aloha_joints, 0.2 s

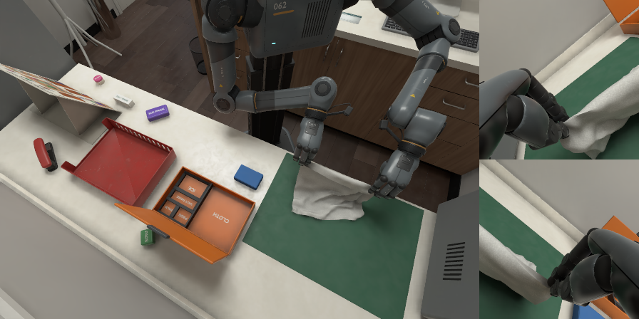R joints 13 11 -57 112 -40 -108 82, 463 -49 123, 26 -16 -95, 78 -54 30, 0, tips 14 42 124, 24 48 124, 6 52 125, -13 48 121. L joints 30 58 -46 111 52 -32 12, 604 119 120, 23 -22 -95, -69 65 -32, 0, tips 15 -39 124, 24 -51 125, 6 -51 125, -13 -48 121. Torso joints 797. Base. Camera 747 -298 800, -45 5 -89, 22 97 -5
[0.515, 1.010, -0.802, 1.935, 0.899, -0.558, 0.203, 0.00, 0.015, -0.039, 0.124, 0.024, -0.051, 0.125, 0.006, -0.051, 0.125, -0.013, -0.048, 0.121, 0.231, 0.188, -1.004, 1.948, -0.701, -1.891, 1.423, 0.00, 0.014, 0.042, 0.124, 0.024, 0.048, 0.124, 0.006, 0.052, 0.125, -0.013, 0.048, 0.121, 0.797, 0.000, 0.000, 0.000]

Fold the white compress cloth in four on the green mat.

[0.461, 1.041, -0.803, 1.954, 0.891, -0.524, 0.189, 0.00, 0.022, -0.076, 0.104, 0.022, -0.027, 0.113, 0.006, -0.038, 0.118, -0.013, -0.048, 0.121, 0.198, 0.168, -1.046, 1.915, -0.726, -1.885, 1.473, 0.00, 0.022, 0.079, 0.103, 0.022, 0.026, 0.112, 0.006, 0.038, 0.118, -0.013, 0.048, 0.121, 0.797, 0.000, 0.000, 0.000]
